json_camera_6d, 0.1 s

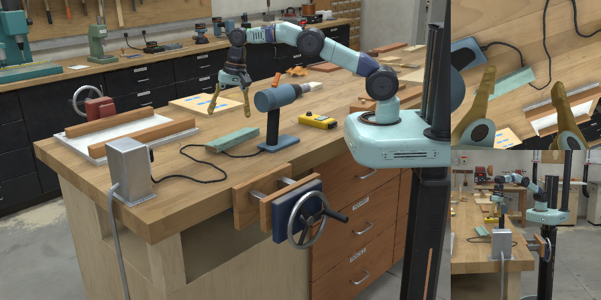R 11 -117 1316, -13 93 36, -98 -6 -19, 100. Camera 1425, -7 -93 -37
{"arm": {"position": [0.011, -0.117, 1.316], "rotation": [0.151, 0.373, -0.915, -0.980, -0.063, -0.187], "gripper": 0.100}}

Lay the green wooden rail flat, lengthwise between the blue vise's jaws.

{"arm": {"position": [0.007, -0.121, 1.356], "rotation": [-0.015, 0.381, -0.924, -0.985, -0.162, -0.051], "gripper": 0.100}}
